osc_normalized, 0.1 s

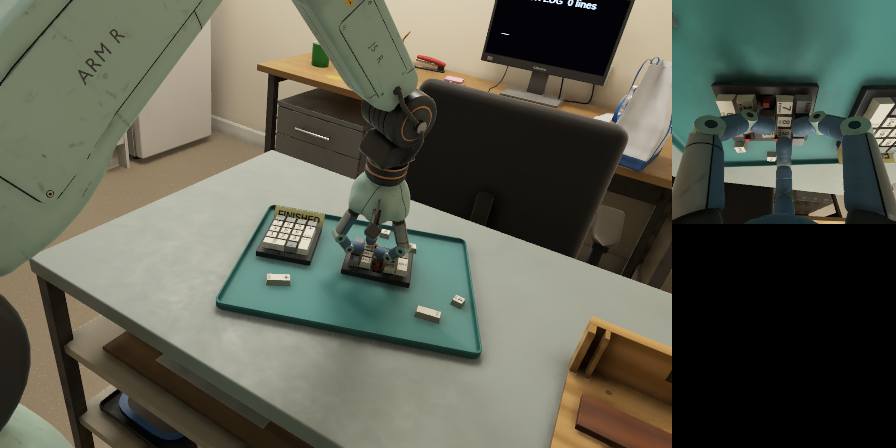R -97 -587 33, 7 -16 -98, 97 -20 11, 18, tips 0 -19 132, 15 10 133, -13 7 131. Base. Camera -318 62 468, 35 -79 -50, -88 -46 12

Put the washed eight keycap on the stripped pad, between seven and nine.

[0.000, 0.000, 0.006, 0.000, 0.000, 0.000, 0.60, 0.000, 0.000, 0.000, 0.000, 0.000, 0.000, -0.001, 0.004, 0.006, 0.000, 0.000, 0.000]
